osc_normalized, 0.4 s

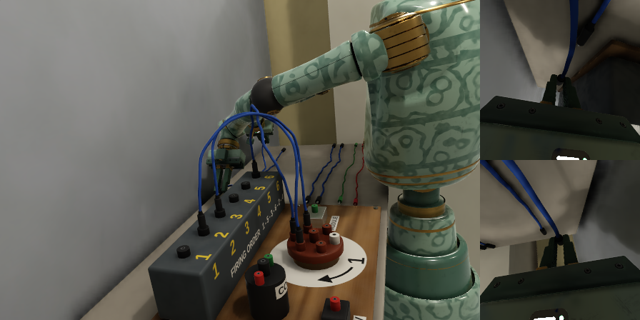R 578 -348 881, 4 -69 -72, 100 7 -1, 13. L 554 178 877, 0 69 -72, -100 -1 -1, 14. Base. Camera 77 1102 1266, 38 -88 -29, -92 -36 -14

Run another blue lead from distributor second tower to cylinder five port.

[-0.013, 0.093, 0.072, 0.180, 0.058, 0.036, 1.00, 0.077, -0.117, 0.552, -0.164, -0.010, 0.005, 0.99, 0.000, 0.000, 0.000]
